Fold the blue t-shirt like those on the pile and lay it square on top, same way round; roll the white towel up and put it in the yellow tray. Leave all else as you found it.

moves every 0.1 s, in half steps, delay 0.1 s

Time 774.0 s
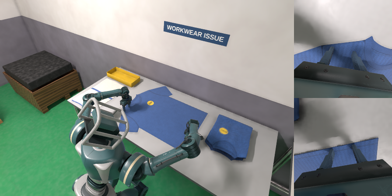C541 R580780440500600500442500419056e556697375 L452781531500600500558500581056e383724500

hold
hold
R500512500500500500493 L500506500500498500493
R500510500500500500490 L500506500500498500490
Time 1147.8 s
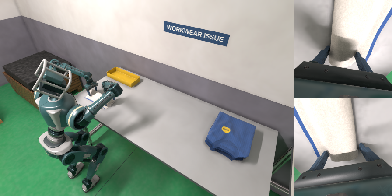C541 R408778554501600502558498581094e441693493 L359779586501600502442502418074e288698590

R500494500501500499497 L500494500501500499490
R500494500 L500494500501500499490
R500494500500500500497 L500494500500500500491
R500494500 L500494500500500500500
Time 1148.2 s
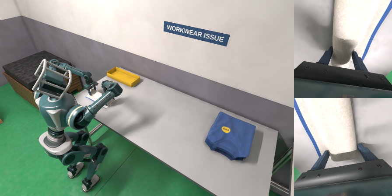C541 R408777554502600502558497581088e441692493 L359778586502600503442504418055e287698590

R500496500503500500497 L500496500501500499492
R500496500 L500496500
R500494500500500500497 L500494500500500500490
R501494501 L500494500500500500490
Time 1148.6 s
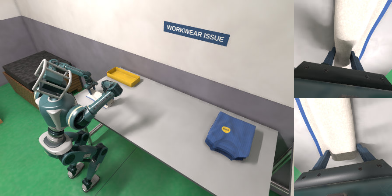C541 R408776554502600504558496581082e441692492 L359777586503600503442504418039e287697590

R501494501501500499497e494490500 L500494500501500499491
R500494500 L500494500
R500494500501500499497 L500494500500500500490
R500496500 L500496500500500500490
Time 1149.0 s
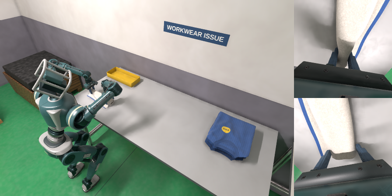C541 R408775555503600504558495581079e440690492 L359775586503600504442505418027e286697590

R500496500500500500497 L500496500
R500496500
R501498501500500500497 L500498500
hold
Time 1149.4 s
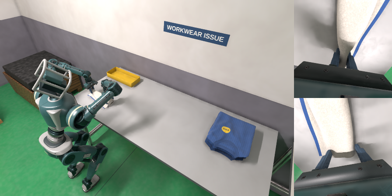C541 R408774555503600504558495581073e440690492 L359775586503600504442505418019e286697590

R500500500500500500497
L500500500501500501503
R500500500500500500497
L500500500500500500497
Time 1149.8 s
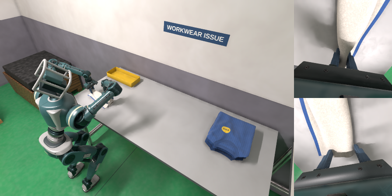C541 R408774555503600504558495581067e440690492 L360774586503600504442505418023e286696590

R500500500500500500497
hold
R500500500500500500497
hold
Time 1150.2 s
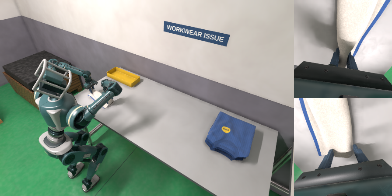C541 R408774555503600504558495581058e440690492 L360774586503600504442505418021e286696590

R500500500500500500497
hold
R500500500500500500497
hold
